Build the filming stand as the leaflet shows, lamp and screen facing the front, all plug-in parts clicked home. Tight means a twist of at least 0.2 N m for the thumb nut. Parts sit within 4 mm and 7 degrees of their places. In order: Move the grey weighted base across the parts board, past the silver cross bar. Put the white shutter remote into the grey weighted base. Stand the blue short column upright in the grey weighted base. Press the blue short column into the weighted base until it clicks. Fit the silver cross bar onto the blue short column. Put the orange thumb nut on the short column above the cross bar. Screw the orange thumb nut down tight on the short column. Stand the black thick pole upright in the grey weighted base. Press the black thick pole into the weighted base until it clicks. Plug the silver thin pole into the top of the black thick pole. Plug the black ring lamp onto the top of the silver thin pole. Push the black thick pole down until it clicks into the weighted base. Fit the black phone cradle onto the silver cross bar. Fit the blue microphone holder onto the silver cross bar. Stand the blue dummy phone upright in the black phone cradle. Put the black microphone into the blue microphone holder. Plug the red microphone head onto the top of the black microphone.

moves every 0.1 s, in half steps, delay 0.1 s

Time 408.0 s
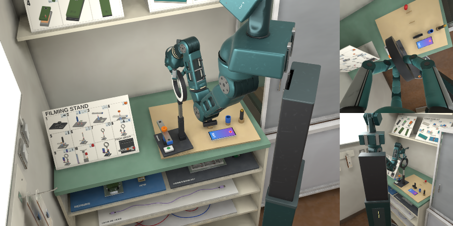C539 R488740607496596528576521439014t500490648i522513653m491505647e517746552

R504506499
R502508499i475486486
R500506500t500506497
Ri474486486
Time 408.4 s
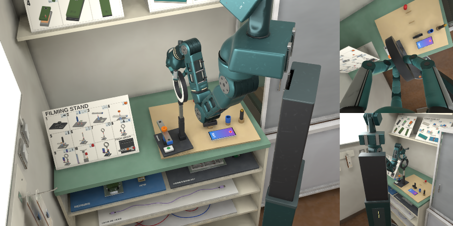C539 R489741607495596528575522438014t500490648i522513653m491505647e518748551

R500500500i474486486
Ri474486486
Ri475486486
Ri475486486
Ri475486486
Ri475486486
Rt500505497i475486486
R499500498500500497500i475486486
Ri475486486
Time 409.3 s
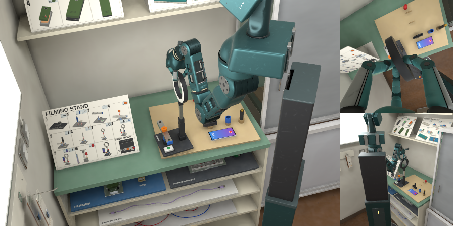C539 R489742607495596528575522438014t500490648i522513653m491505647e519748550

R496502498502500496500t500506497i474486486
R493506498503500495500i474486485m510495494
R493510498502500493500i474486485
R493510498502500493500i474486485
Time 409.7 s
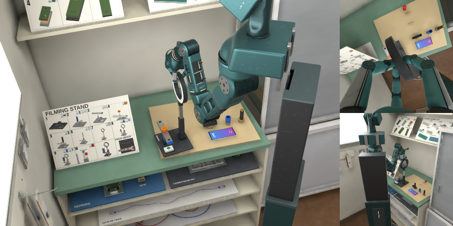C539 R488743607498596529576520438014t500490648i522513653m491505647e518748549

R497512500i474486485m509495495
R499514498i474486485
R502512499i474486485
R502508499i474486485
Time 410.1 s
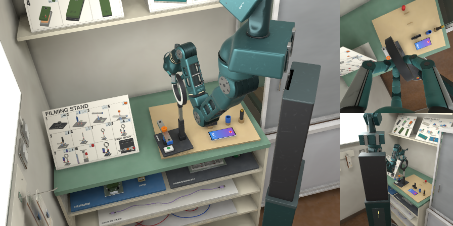C539 R487746607501596530577518438014t500490648i522513653m492505647e517749547

R500504500i474486485
Ri474486485
Ri474486485
Ri474486485
Ri474486485
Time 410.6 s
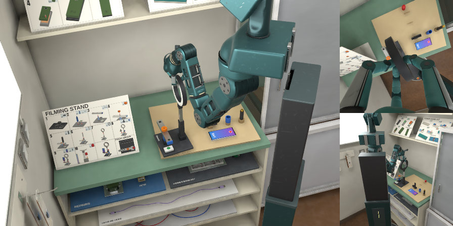C539 R487747607501595530577519438014t500490648i522513653m492505647e518750547

Ri474486485
Ri474486485
Ri474486485
R500502500i473486485m509496495
R500504500i473486485
R502506499
R502508499i473486484
R500510500i473485484
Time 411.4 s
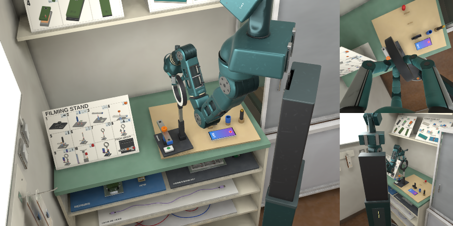C539 R487747607501595530577519439013t500490648i522513653m492505647e518750546

Ri473485484m509496495
Rt500506497i472485484m509495495
R498508501497500500500i472485483m510495495
Ri471485483m510495495
Ri471485483m510495495
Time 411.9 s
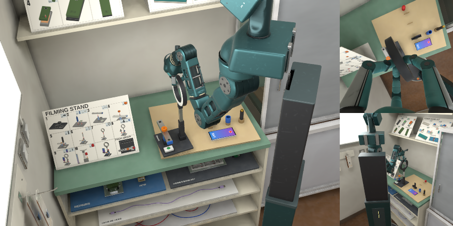C539 R487747607501595530577519439013t500490648i522513653m492505646e518750546

Ri471485483m510495495
Ri472485483m510495495
Ri472485483m509495495
R500510500i472485483m509496495
R500514500i472485483m509496495
R498516501t500507497i471484483m510496496
R498518501m510495496
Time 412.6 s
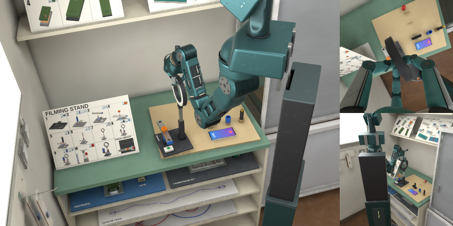C539 R487747607501595530577519439013t500490648i522513653m492504646e518750546

R498520501496500498500i471484482m510495495
R498522501i471484483m509496496
R498522501t500505497i472485483m508496496
Ri472485484m507497497
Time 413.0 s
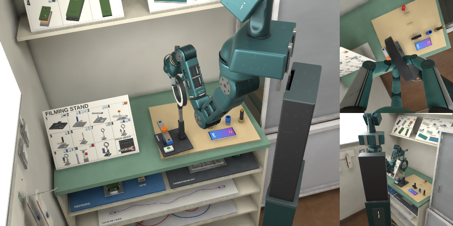C539 R487748607501595530577519439012t500491648i522513653m493504646e518750546

Rt500506496i474485486m509495495
Rt500507496i473484485m511494494
Rt500509495i471483483m512493493
R498520501i470483482m513493492
Rt500510495i469482482
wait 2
R498516501t500509495i470483482
R500514500i470483483m512493493
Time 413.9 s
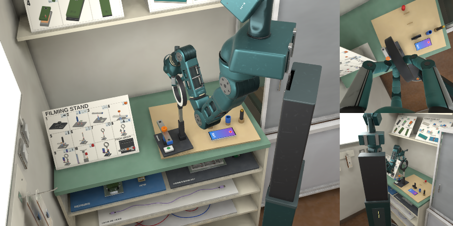C539 R487748607501595531577518439011t500492647i522513653m493504645e518750546

R500510500
R501506502498500501500
R501502502t500508495i471483483
R500500500
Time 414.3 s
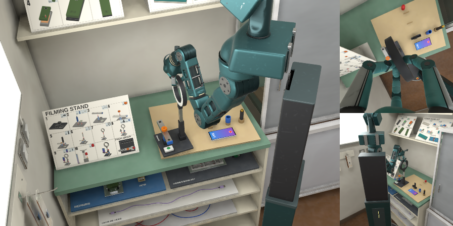C539 R487748607502595530577518439012t500491647i522513653m493504646e518750546

hold
R500500500t500507496i472484484m512493493
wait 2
R500500500
R500498500
Ri473484485m511494493
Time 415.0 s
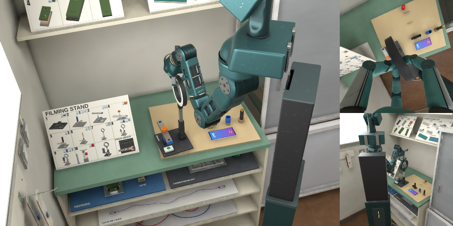C539 R487748607501596529577518439012t500491648i522513653m493504646e518750546

R500496500501500502500
Rt500507496
Rt500506496i473485485
Rm510494494
hold
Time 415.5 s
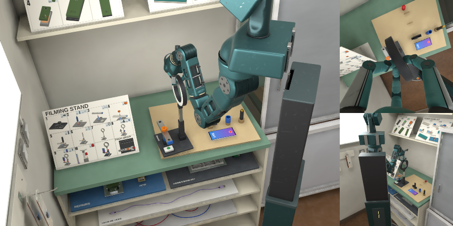C539 R487747607501595530577519439012t500491647i522513653m493504646e518750546

hold
R499498498t500507496m511494493
Ri473484485
R499496498
R500496500
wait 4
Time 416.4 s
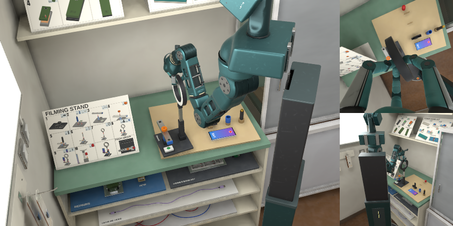C539 R487747607501595530577519439012t500491648i522513653m493504646e518750547

R500496500
hold
R500496497
R500496497
hold
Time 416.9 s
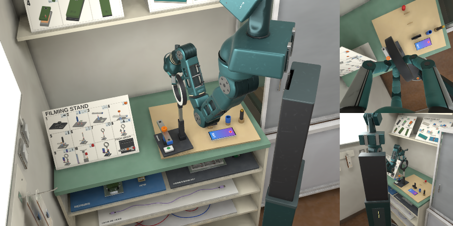C539 R487746607501595530577519439012t500491648i522513653m493504646e517750547

R500498500
hold
Ri473485485
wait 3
R500500500m511493492
R500502500
R500506500t500505498i479488490m509495495
Rt500502499i493496497m503498498
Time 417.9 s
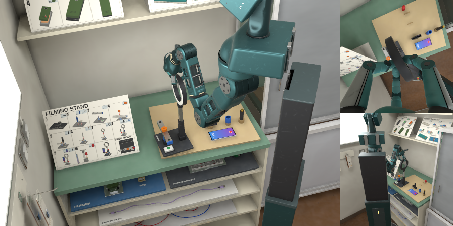C539 R487747607501595530577519439012t500491648i523513653m493504646e517750547

R500502497t500499500i501500500m499500500
Rm499501500
Rt500498500i501500500m498501501
Rt500497500i501500499m498501500
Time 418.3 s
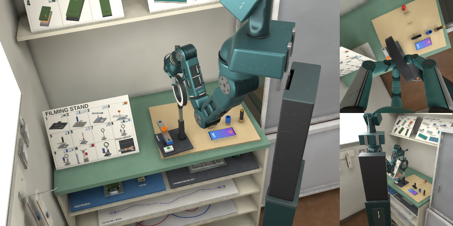C539 R487747607501595530577519439016t500490648i525514654m492505646e518750546

R500498500t500491501i503502499m493504502
R500492497t500484503i507504499m483510504
R499482496t500484504m483510505
R500468494498500501500t500488503i502501500
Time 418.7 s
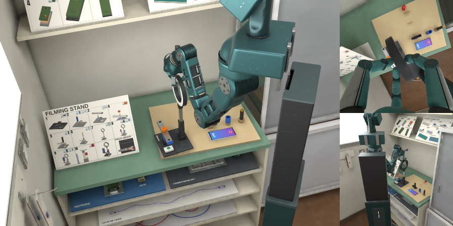C539 R487747607501595530577519439030t500481649i528516653m485509648e518750546

R504458499495500504500t500495502i497498500m495503502
R514450517488500508500t500498501
R527452535482500510500
R544472552478500514500
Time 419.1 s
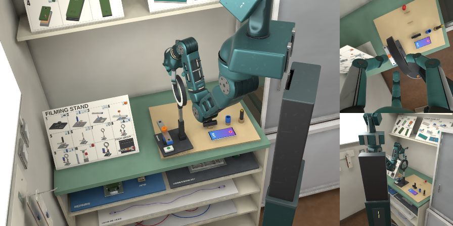C539 R488739607498596527576519438047t500469653i529517653m473516652e516745553

R557502557476498518500
R557542551477498519500
R547572539480498520500
R529598525483498520500
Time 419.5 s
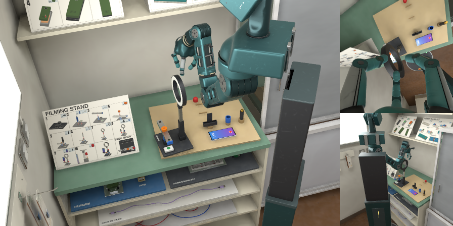C539 R498738617487599511575517436046t500469653i528516653m473516652e526739564

R513606512486498520500
R503610500486498520500
R499610493487498519500
R502612487487498519500
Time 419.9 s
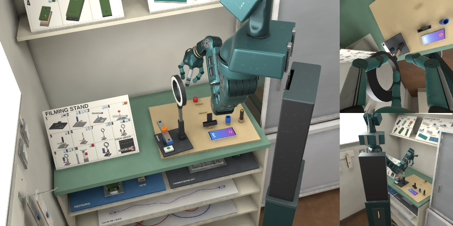C539 R501759620473596498573519435046t500469653i528516653m473516652e535746557

R507612484487500519500
R508610482487500522500
R508610482488500523500
R501610483491500523500
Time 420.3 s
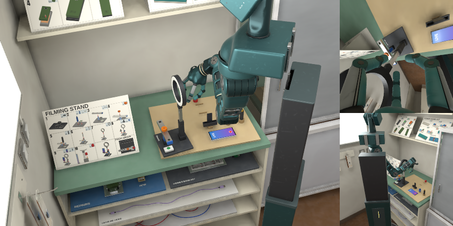C539 R502782617460591488571522433046t500469653i528516653m473516652e539752549

R492608481491500521500
R482602479493500519500
R479594478493500516500
R480572483495500512500
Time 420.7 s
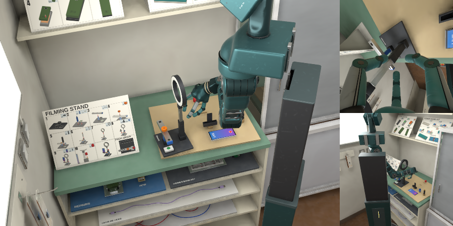C539 R500804613447583482567528432046t500469653i528516653m473516652e541754546

R485546489498500507500
R492522494
hold
hold
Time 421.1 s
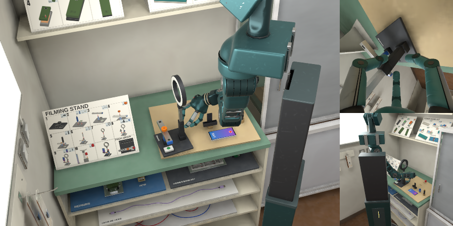C539 R497815610442579480566531431046t500469653i528516653m473516652e541753547

hold
hold
R496502498
R493508498
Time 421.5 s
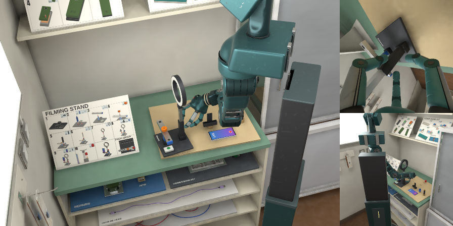C539 R497815610442579480566531431046t500469653i528516653m473516652e541753547

R489514496
R487518498
R486520496
R486520496
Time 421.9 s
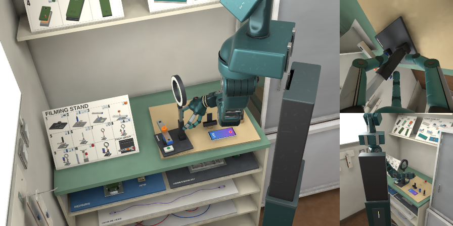C539 R494818610442579480566531431046t500469653i528516653m473516652e540753548

R489516496500502500500
R490510498
hold
hold
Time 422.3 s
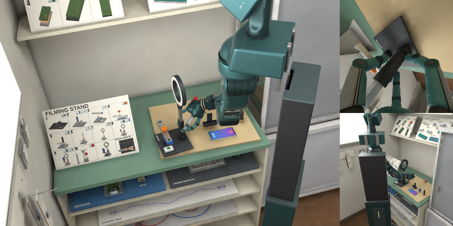C539 R492821609442579480565531431046t500469653i528516653m473516652e539752548

hold
Rt500506500i495497500m504498500
Rt500512500i490494500m509495500
Rt500513500i489494500m510494500
Rt500506500i489494500m510494500
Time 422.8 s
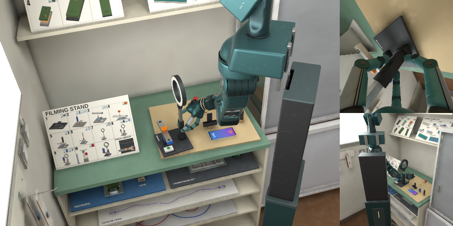C539 R492821609442579480565531431037t500475653i524514653m476514652e539752548

Rt500500499i495497499m501499500
Rt500508497i494496497m507496497
Rt500520491i482490488m520488488
Rt500529484i472484478m532481477
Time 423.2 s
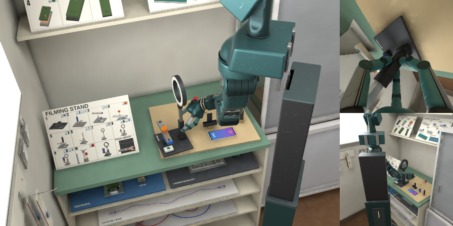C539 R492820609442579480565531431023t500479653i514508652m481511653e539752548

Rt500531481i471483476m536479472
Rt500525486i477487484m530482479
Rt500523488i481489487m527484482
Rt500525486i478488484m530482479
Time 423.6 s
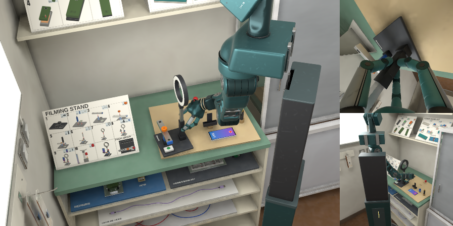C539 R492821609442579480565531431017t500482652i510506649m482511652e539752548

Rt500528484i476486481m533481476
Rt500529483i475486480m534480474
R499498498t500528483
R499494498i475486481m533480475
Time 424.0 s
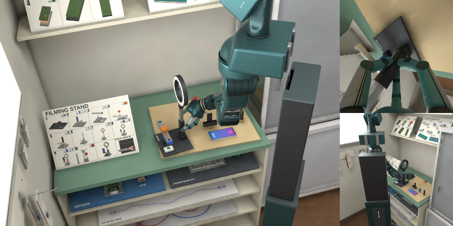C539 R492821609442579481565531431017t500482652i510506649m482511652e539752548

R497490497
R496484498
R496484498
R496484498
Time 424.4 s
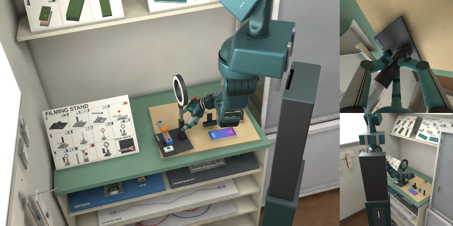C539 R492819609443579481565530431017t500482652i510506649m482511652e539753547

R496488498
hold
Ri476486482m533480475
Rm533480475
Rm533479475
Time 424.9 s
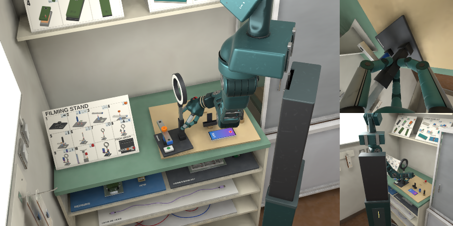C539 R492818609443580481566530431017t500482652i510506649m482511652e539754546

Rm533479475
Rm533479474
Rm532479474
Rm532479475
R499498498m532479474
R497502500m533479474
R496506498i477487482m532479474
R496510498m532479474
R496512498m533479474
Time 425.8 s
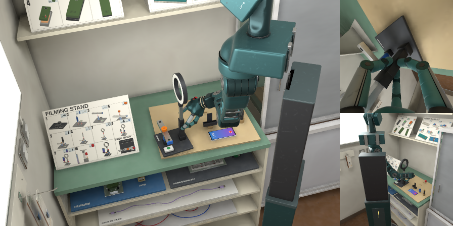C539 R492818609443580481566530431017t500482652i510506649m482510652e539753547

R496512498i476486483m533478474
R496508498t499529482i476486482m533478473
R496504498m533478473
Rm533478473
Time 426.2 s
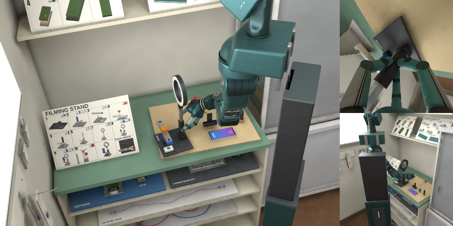C539 R492821609443579480566530431017t500482652i510506649m482510652e539752548

Rt499529483m533478474
Ri477487483m533478474
Rt499529483m533478474
Rt499529483m533478474
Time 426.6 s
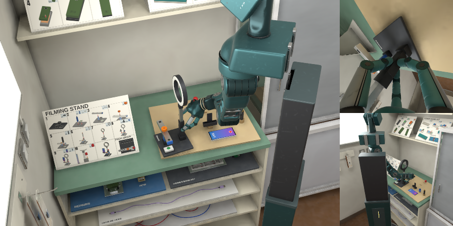C539 R492821609443579480565530431017t500482652i510506649m482510652e539752548

Rt499529483m532478474
Rt499528483m532478474
R496502498t499528483m532478474
R496504498t499528483i477487484m532477474
R496506498m532477473
R496508498498500501500t499529483m533477473
R495510497t499529483m532477473
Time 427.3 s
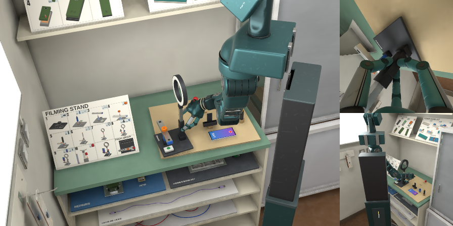C539 R492821609442579480565530431017t500482652i510506649m482510652e539752549

Rm533477473
Rt499529482m532477473
Rt499529482i478487484m532477473
Rt499529482m533477473
Rt499529482m533477472
Rt499530482m533476472
Rt499530481m533476471
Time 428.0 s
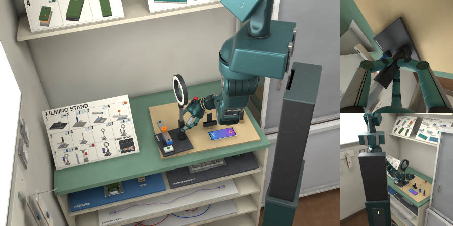C539 R492821609442579480565530431017t500482652i510506649m482510652e539752549

Rt499530481m533476471
Rt499530481m533476471
R493512495t499530481m533476471
Rt499530481m534476471
R492514494t499531481m534476471
Rt499531480m534475470
Rt499531480m534475470
Rt499531481i478487485m534475470
Rt499531481m534475470
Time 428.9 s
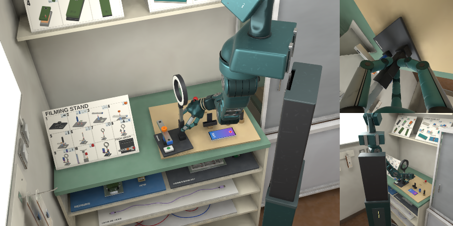C539 R492821609442579480565531431017t500482652i510506649m482510652e539751550

Rt499531481m534475470
Rt499530481m534475470
Rt499530481m534475470
Rt499531481i479487486m534475470
Rt499531480m534475470
Rt499531480m534475469
R492516491t499531481m534475470
R492518491499500498500t499531480m534475469
Rt499532480m534475469
Rt500530482i473484478m535480474
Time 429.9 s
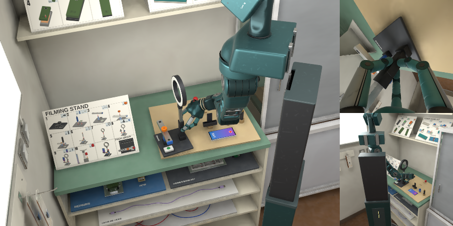C539 R492821609443580481565530431017t500482652i510506649m482510652e539752549

hold
hold
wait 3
R493512495
R493508495498500501500i474485479
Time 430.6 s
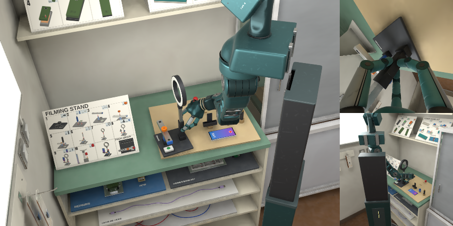C539 R492821609443580481565530431017t500482652i509505648m482510652e539752549

R493506495
R496502495
R495498497
hold
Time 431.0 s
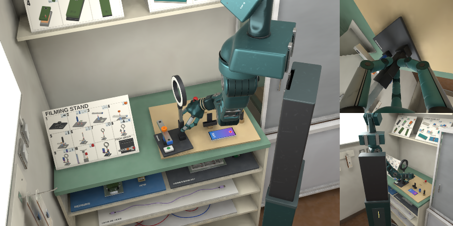C539 R492821609443580481565530431017t500482652i510506649m482510652e539752548

R496496498498500504500
hold
hold
hold
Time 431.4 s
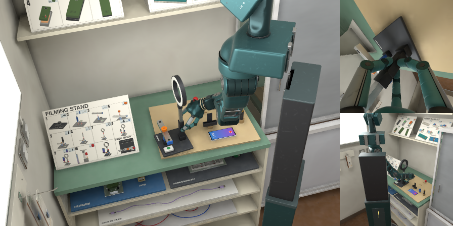C539 R492821609442579480565530431017t500482652i510506649m482510652e539752549

Rt500529483m534480475
hold
R497494497
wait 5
R497492497t500528483i474485479m533481475
hold
R497490497
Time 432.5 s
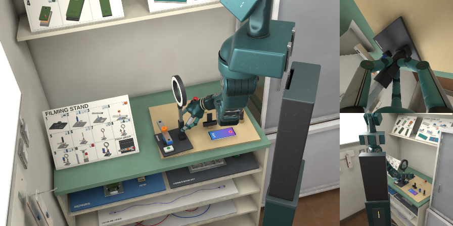C539 R492821609443579480565530431017t500482652i510506649m482510652e539753548

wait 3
R497492497
hold
R497494497
R497496497t500522488i479488485m527485483
Rt500508497i492496496m510494496
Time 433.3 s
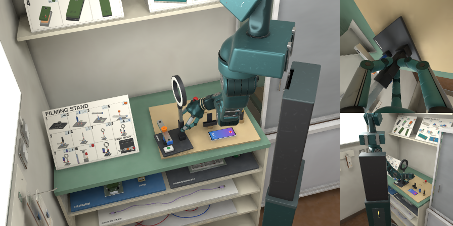C539 R492821609443579480565530431017t500482652i510506649m482510652e539753548

R497498497t500499500i501500500m499500500
Rt500499500i501501500
Rt500499499i502501500m499501499
Rt500498499i502501500m498501499
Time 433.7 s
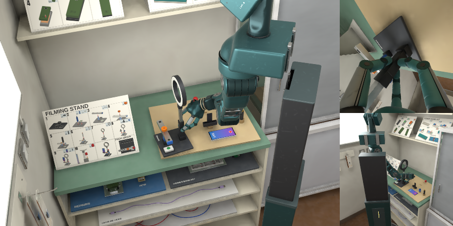C539 R492821609442579480565531431021t500479653i511506649m480511653e539752549

Rt500495499i507504501m495503500
Rt500489499i515509502m490505500
Rt500490500i514508502m493504500
Rt500495500i509505502m497502500
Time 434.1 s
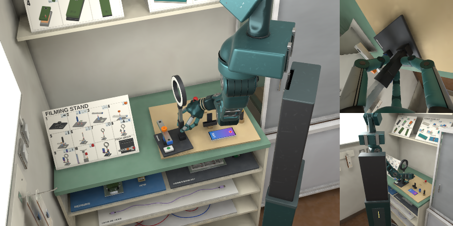C539 R492821609441579480565531431039t500471652i521512651m474515652e539752549

hold
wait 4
R501498502m501500500
R503494503
R508488503
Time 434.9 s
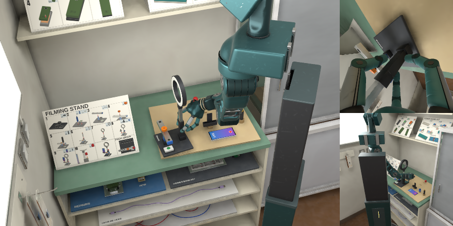C539 R492821609441579480565531430046t500468652i527515652m472516652e539752549

R514482504
R522478505502498496500
R532474507505496493500
R547476512507492486500
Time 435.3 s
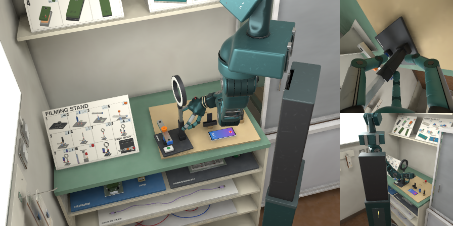C539 R494817610442579480566530431046t500468652i527515652m473516652e540753548

R558478516510488478500
R565480518513486473500
R570484517514484470500
R571486515515484469500
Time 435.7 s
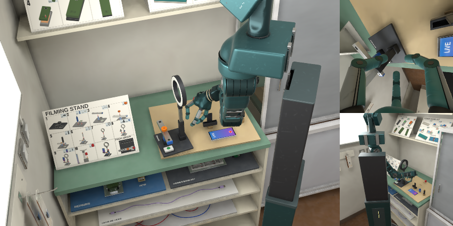C539 R506813613455588483574526438046t500468652i527515652m473516652e542753547

R573484514517484467500
R571484513517484467500
R571484513514484467500
R567484511514486470500
